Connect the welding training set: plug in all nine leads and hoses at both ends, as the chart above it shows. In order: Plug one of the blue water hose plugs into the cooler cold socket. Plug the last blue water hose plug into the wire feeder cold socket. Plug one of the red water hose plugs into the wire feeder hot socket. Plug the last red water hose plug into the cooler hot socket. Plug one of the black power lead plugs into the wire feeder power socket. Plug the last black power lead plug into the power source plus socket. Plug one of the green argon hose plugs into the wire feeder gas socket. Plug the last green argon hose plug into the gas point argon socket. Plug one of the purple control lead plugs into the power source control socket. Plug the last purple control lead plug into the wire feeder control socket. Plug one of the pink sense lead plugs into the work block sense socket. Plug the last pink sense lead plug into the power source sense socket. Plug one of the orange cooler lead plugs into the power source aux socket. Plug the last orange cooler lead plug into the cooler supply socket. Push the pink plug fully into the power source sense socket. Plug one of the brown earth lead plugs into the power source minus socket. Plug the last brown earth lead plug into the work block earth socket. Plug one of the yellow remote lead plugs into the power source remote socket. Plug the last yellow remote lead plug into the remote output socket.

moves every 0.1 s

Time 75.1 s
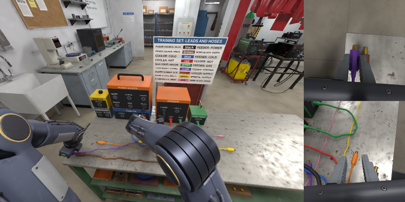C536 R520639347569571515522500402028e513554282 L383657338455589505511500599017e423546285

B500517500
R499499499 B500529500
L497501499 B500540500
B500549500
B500557499
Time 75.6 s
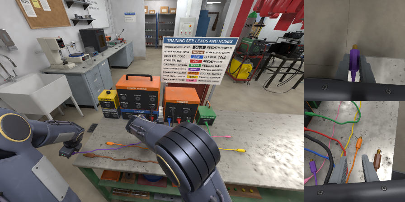C536 R519639347568571515522500402028e513554282 L382657338455589505511500599017e423546285

B500564499
B500567500
B500566500
B500566500
B500562500
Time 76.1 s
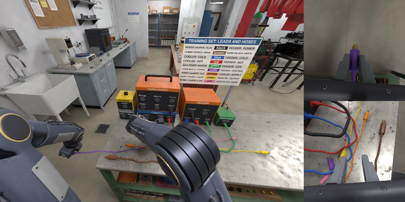C536 R520639347569571515522500402028e514554282 L383657338455589505511500599017e424546285

B500556500
R503499499500500500500 B500550500
B500539500
B500528500
B500516500
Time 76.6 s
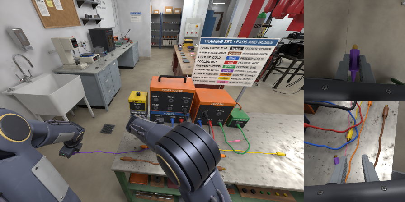C536 R521639347569571515522500402028e515554282 L384658338455589505511500599017e425546284

hold
hold
hold
hold
hold
